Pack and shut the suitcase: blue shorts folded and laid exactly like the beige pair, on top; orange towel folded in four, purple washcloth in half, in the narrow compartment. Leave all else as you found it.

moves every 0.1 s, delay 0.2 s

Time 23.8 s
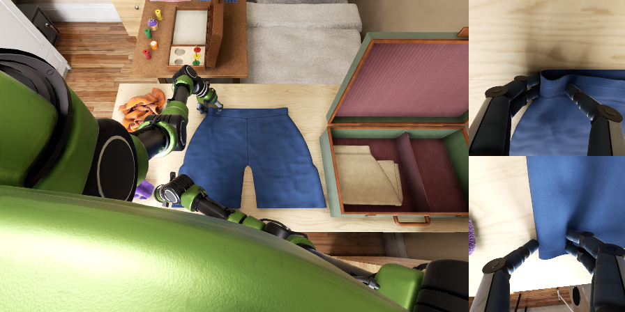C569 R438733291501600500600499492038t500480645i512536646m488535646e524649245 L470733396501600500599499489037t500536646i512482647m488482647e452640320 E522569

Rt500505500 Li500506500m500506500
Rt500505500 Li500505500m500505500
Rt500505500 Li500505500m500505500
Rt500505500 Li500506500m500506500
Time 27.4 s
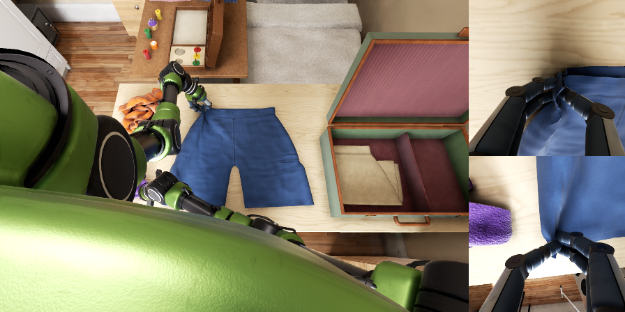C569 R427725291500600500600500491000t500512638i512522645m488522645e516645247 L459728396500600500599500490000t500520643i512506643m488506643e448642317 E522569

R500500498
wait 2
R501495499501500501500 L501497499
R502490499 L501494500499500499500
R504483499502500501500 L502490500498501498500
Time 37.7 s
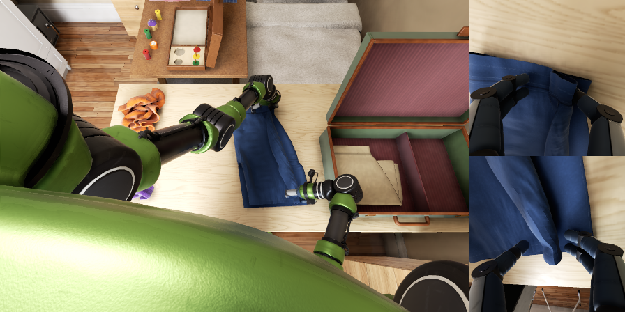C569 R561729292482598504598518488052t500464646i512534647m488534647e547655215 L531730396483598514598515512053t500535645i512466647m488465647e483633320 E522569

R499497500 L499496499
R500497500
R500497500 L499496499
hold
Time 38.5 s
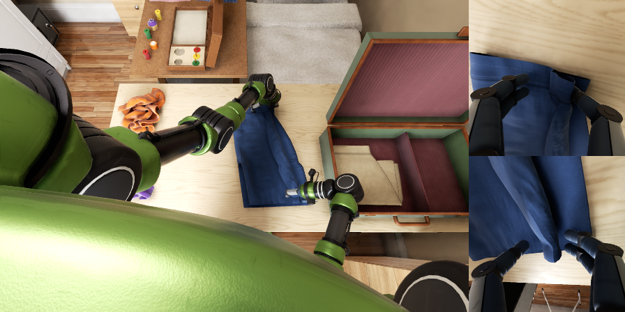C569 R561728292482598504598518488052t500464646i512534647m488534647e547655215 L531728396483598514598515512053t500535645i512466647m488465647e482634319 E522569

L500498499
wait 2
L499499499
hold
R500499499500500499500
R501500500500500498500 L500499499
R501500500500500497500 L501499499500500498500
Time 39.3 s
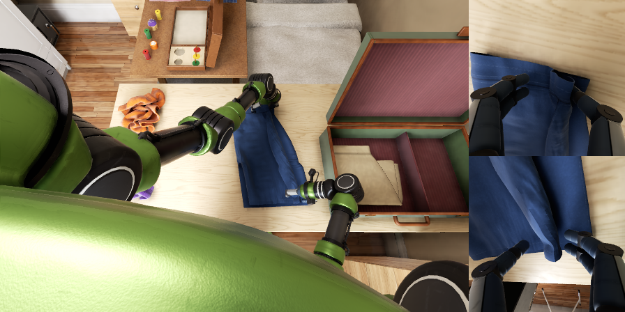C569 R561727292482598504598518488052t500464646i512534647m488534647e547655214 L531728396483598514598515512053t500535645i512466647m488465647e482635319 E522569

R502501500500499496500 L503499500500500497500
R503501500500499495500 L503499500500500496500
R504501501500499493500 L505499500500500496500
R505501501501499492500 L505500499500500495500
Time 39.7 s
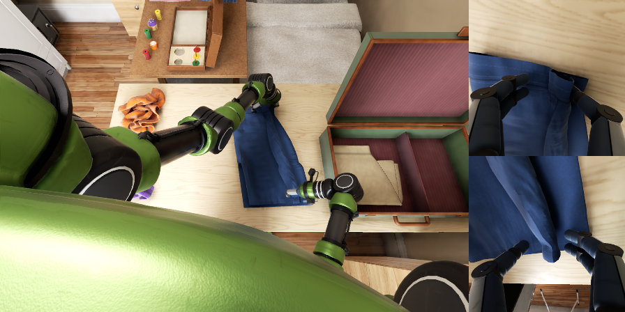C569 R561728292486599503598515489052t500464646i512534647m488534647e547655214 L532728396485598514598513512053t500535645i512466647m488465647e482635319 E522569

R505501501501499492500 L506500499500500495500
R506501501501499492500 L506500499501500495500
R506500501500499492500 L506499499501500495500
R507500501500499492500 L507499499500500494500
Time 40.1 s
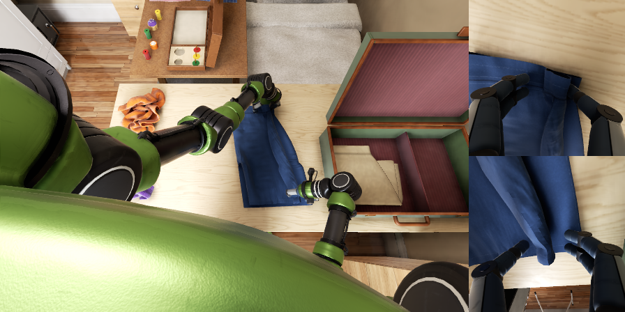C569 R563728293494600504599506490052t500464646i512534647m488534647e547655213 L534728396490599514599508512053t500535645i512466647m488465647e482634319 E522569

R508500501500498493500 L509499499500500494500
R510500501500498494500 L512499499501500494500
R513500501500498495500 L514499499501500494500
R515499501500499495500 L516498498502500494500
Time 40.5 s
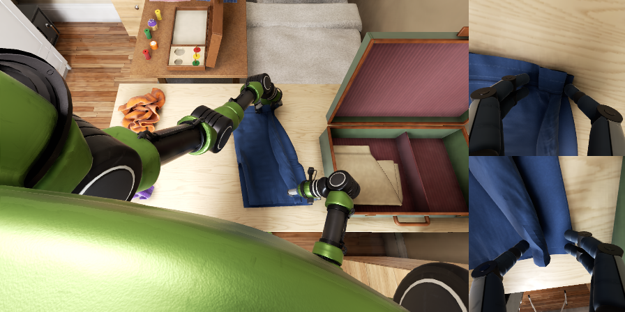C569 R566729293503600504600497492052t500464646i512534647m488534647e547655213 L537728396497599514599502512053t500535645i512466647m488465647e482634319 E522569

R516499501500499495500 L517498498501500494500
R516499502500499495500 L517498498502500495500
R515499502500499496500 L517498498501500495500
R514499501500499497500 L516498498502500495500
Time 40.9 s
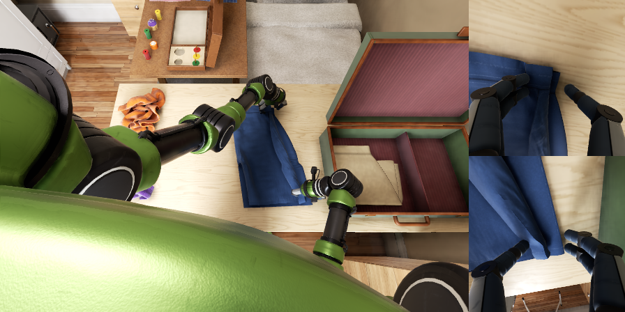C569 R571728294509600504599492493053t500464646i512534647m488534647e547655214 L543728396503599516599495512053t500535645i512466647m488465647e483634320 E522569

R512499500500499497500 L514497498501500496500
R510500500500499497500 L511498498501500497500m500501500
R507500500 L508498498501500497500
R504500500 L505498499
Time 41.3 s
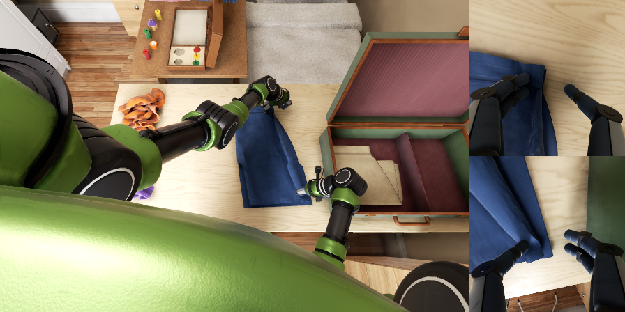C569 R576728295512599504599489494053t500464646i512534647m488534647e548655216 L548728395508598517599490512053t500535645i512465647m488465647e485632321 E522569

R502499499
hold
hold
hold
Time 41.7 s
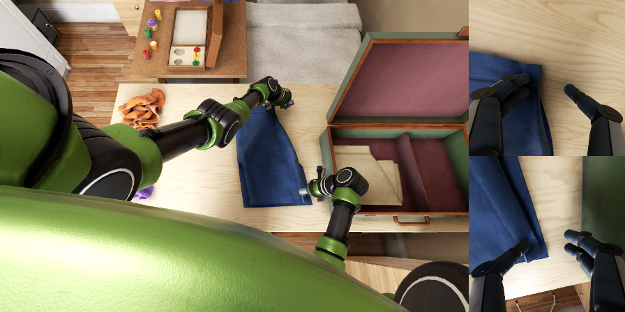C569 R578728295514599504599487495052t500464646i512534647m488534647e548655216 L550728395510598518598488512053t500535645i512465647m488465647e486631321 E522569

Lm500501499
hold
L500498498
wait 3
L499498498
R499494500e501495501 L499493499e501493502
R499486500e501487501 L499485499m500501501e501485502
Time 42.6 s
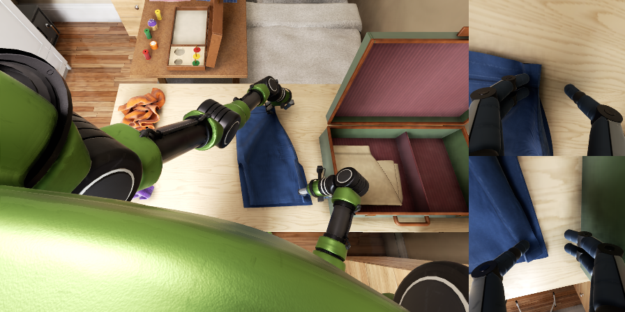C569 R578728295514599504599487495052t500464646i512534647m488534647e548655216 L551728395510598518598488512053t500535645i512465647m488466646e486631321 E522569

R499476500e501479501 L499475499m500500501e500478501
R500469499e500474501 L498468498e498478497
R500467499e500472501 L498466498e497477496
R500469499e500472501 L498468498e499474499
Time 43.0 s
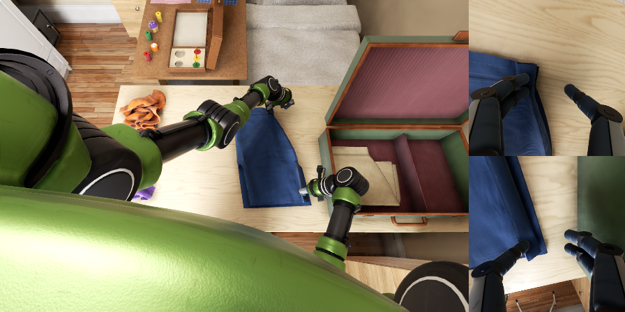C569 R578728295514599504599487495052t500464646i512534647m488534647e548655216 L551727395510598518598488512053t500535645i512465647m488466647e486631321 E522569

R499471499e501473501 L499470498e501471501
R499472499e501473501 L499471499e501470502
R499475500e501473501 L500473499e503468504
R500481499e501476502 L499480499e505466509
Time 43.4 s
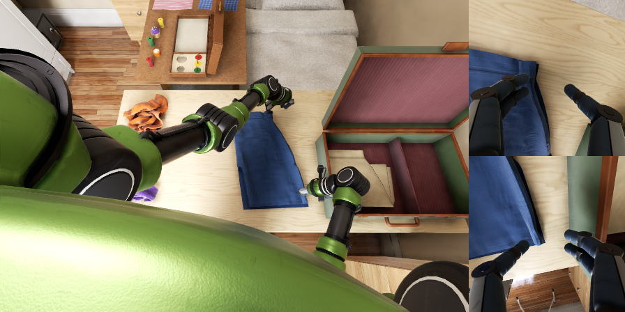C569 R578727295514599504599487495052t500464646i512534647m488534647e548657216 L550726395510598518598488512053t500535645i512465647m488465647e485634319 E522569

Le505476508
R500496499
hold
hold
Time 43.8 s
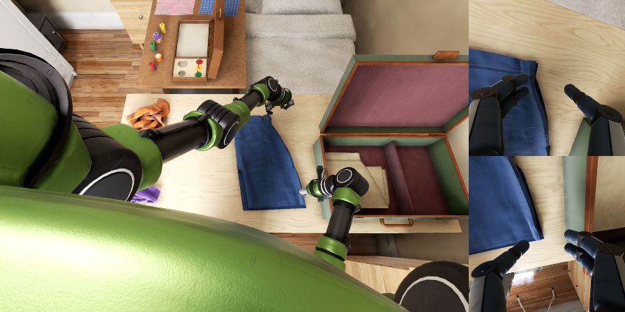C569 R578729295514599504599487495052t500464646i512534647m488534647e548656216 L550728395510598518598488512053t500535645i512465647m488465647e486631321 E522569

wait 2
R498500500500499499500t500498500i500502500m500503500 L498499498501502501500t500502500i500498500m500498500
R497501502500497499500t500497500i500503500 L496501497501504502500t500503500i500497500m500497500
R496502504500495499500i500503500m500503500 L492503496503508503500t500503500
R496502506500494499500 L489504495504511504500
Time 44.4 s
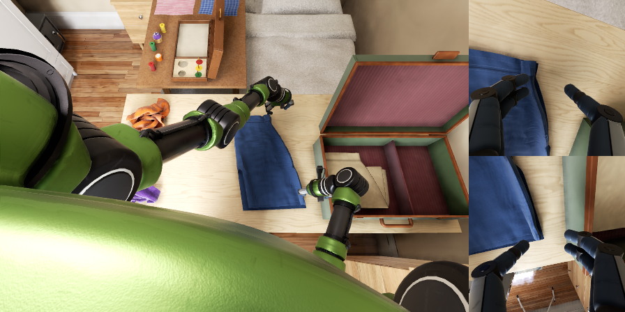C569 R578729295514599504599486495053t500464646i512535647m488535647e548655216 L550728395510598518599488512053t500536645i512465647m488465647e486631321 E522569

R494503508500493499500 L486506494506514505500
R492503509500491499500 L485507493507517506500
R491504510500490499500 L483508492507518507500
R491504510500489499500 L483508491507519507500
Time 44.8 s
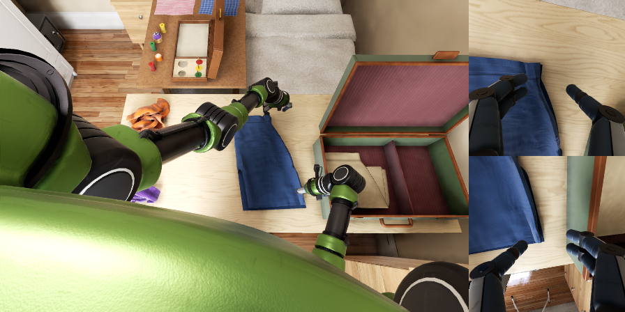C569 R577730297515599504599485501058t500462646i512537647m488537647e549656218 L547730394508597521600492500058t500538645i512463647m488463647e484633320 E522569

R491504511500490499500 L482508491507519507500
R490504510500489499500 L482507490507519507500
R490504511501489499500 L482507490506519507500
R489504511501489499500 L482507489506519507500
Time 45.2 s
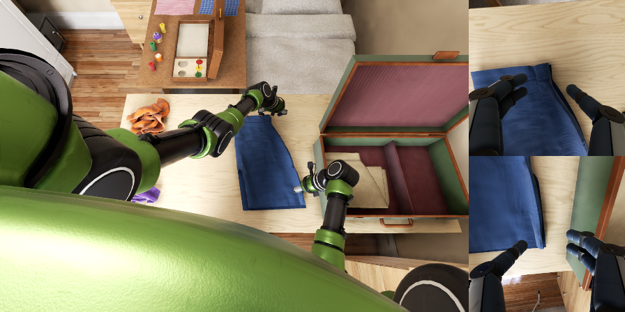C569 R574731301515599506598484513058t500462646i512537647m488537647e551656221 L542733392506596528598500478058t500538645i512463647m488463647e481637316 E522569

R489504511500489499500 L482506489506520507500
R488504510500489499500 L481507488506520508500
R488504510500489499500 L481506488505520507500
R488503510500489499500 L481506487505520507500
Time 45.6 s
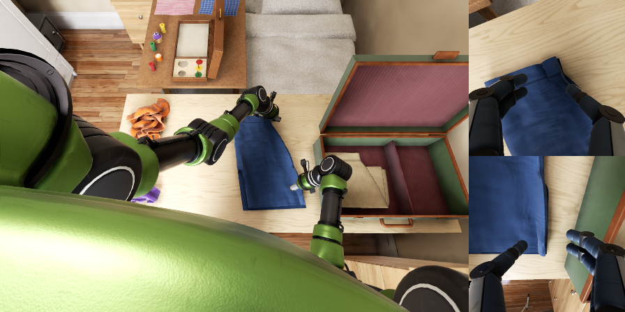C569 R571733305516598509595483525058t500462646i512537647m488537647e552656224 L536735389505594534590511457058t500538645i512463647m488463647e478640312 E522569

R487503510500489499500 L481505487504520507500
R487503510500489499500 L480505486504520507500
R486504510500489499500 L479505485504520507500
R486504510500488499500 L479505484503520507500
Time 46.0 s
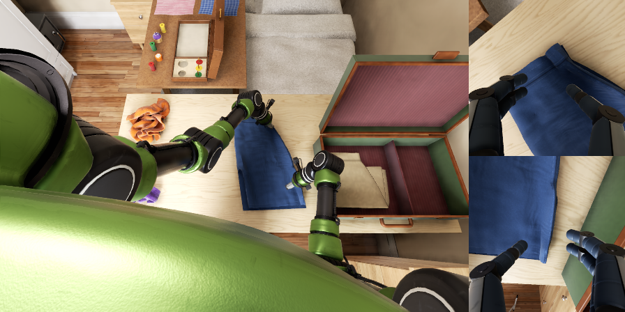C569 R567734308516598510591481538058t500462646i512537647m488537647e553656227 L530738385506592538576521438058t500538645i512463647m488463647e474644307 E522569

R485503510500488499500 L479505483503520508500
R484502510501488499500 L479504482502520508500
R484503510500488499500 L478504481502520507500
R483503509500488499500 L477503480501520507500
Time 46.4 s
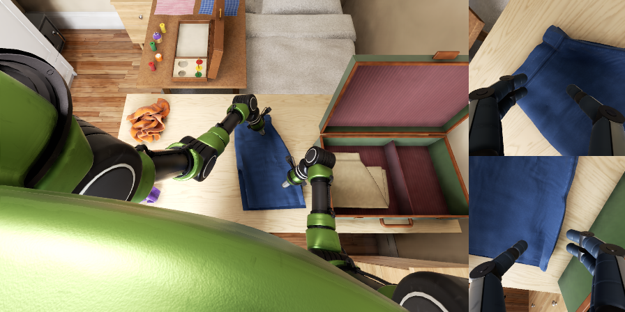C569 R562736312516598512585480550058t500462646i512537647m488537647e554656231 L523739380508591541557529423058t500538645i512463647m488463647e470647302 E522569

R483503509500487500500 L476502479501520507500
R482503509500487500500 L476502478500520508500
R481503508500487500500 L475502476499520508500
R480502509500487499500 L475501475499520507500
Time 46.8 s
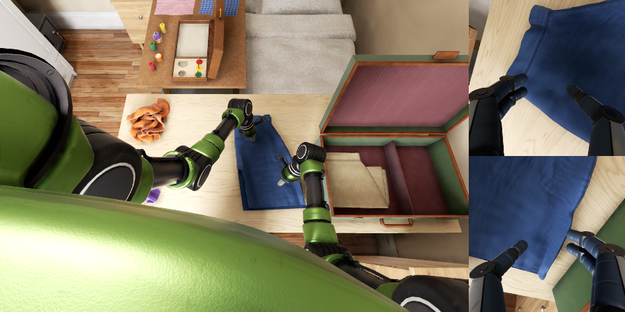C569 R557737316515598515576479561058t500462646i512537647m488537647e554655235 L515741374510591540535535413058t500538645i512463647m488463647e466650297 E522569

R479502508500487499500 L473501474498520507500
R479502508500487499500 L473499473497520507500
R478502507500486500500 L472498471496520508500
R478502506500486500500 L471498470495520508500
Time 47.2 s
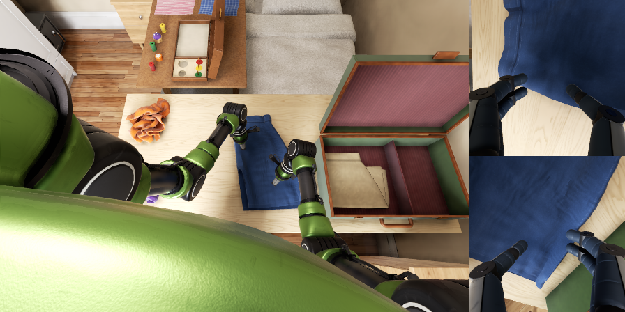C569 R550738319513598517566479572058t500462646i512537647m488537647e553655240 L507742366512592537510536407058t500538645i512463647m488463647e462653290 E522569

R477502506499485500500 L469497468495519508500
R476501506499485499500 L469495467494519508500
R477501505499487500500 L472494468494517507500
R480500504500489500500 L475494472494514506500
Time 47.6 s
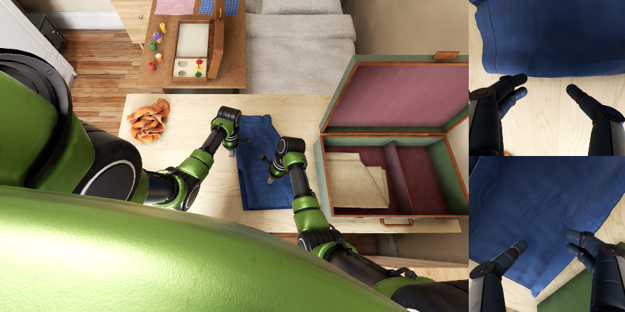C569 R543739322511598518553479582058t500462646i512537647m488537647e552654244 L497741356511595529485531406058t500539645i512463647m488463647e458654283 E522569

R484501502500491500500 L480495477495511505500
R489500501500493500500 L485496483496508504500
R493500501 L492497489
R497499500500498500500
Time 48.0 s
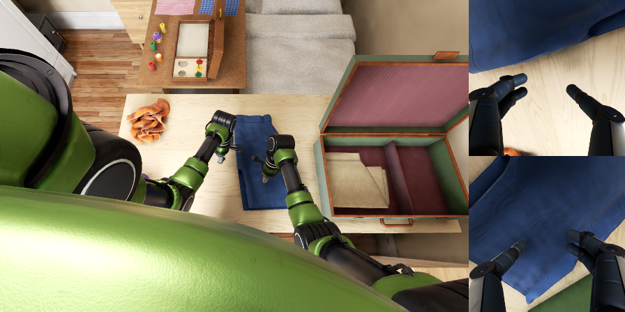C569 R536739324509598519541479589058t500462646i512537647m488537647e550653248 L488739347509597521467523409058t500539645i512463647m488463647e455656276 E522569

L499499498
hold
hold
hold
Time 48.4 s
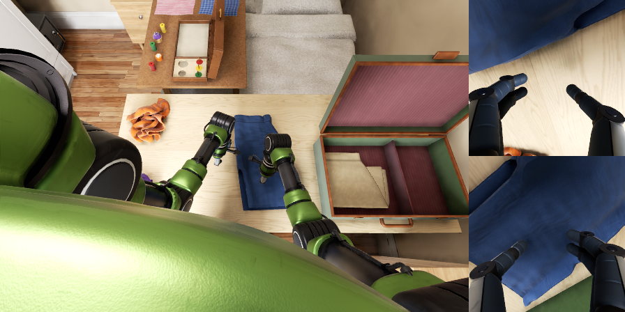C569 R534739324508598519537479591058t500462646i512537647m488537647e549653249 L486739344508598519462520410058t500539645i512463647m488463647e454656274 E522569

hold
R501500499 L501500499
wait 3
L500500499
B501494505
B504483514
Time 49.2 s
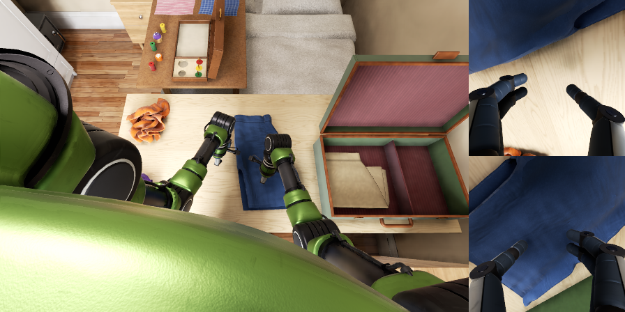C569 R534740324508598519537479590058t500462646i512537647m488537647e549653249 L486739344508598519462520410058t500539645i512463647m488463647e454656274 E522569

R501499498 B507469526
B510458535
B512448543
B515441549
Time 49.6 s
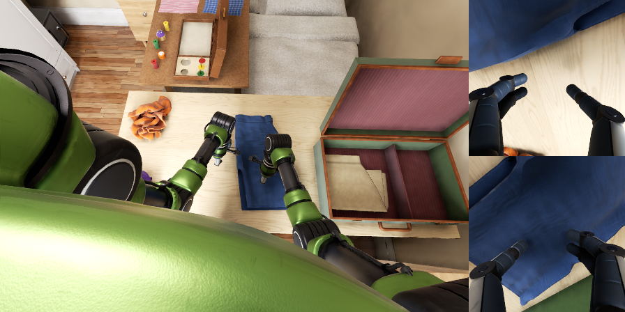C569 R536739324509598519537479591058t500462646i512537647m488537647e553653248 L488739344508598519463520410058t500539645i512463647m488463647e457656274 E522569

B516436554
B517434556
B516435556
B516438553
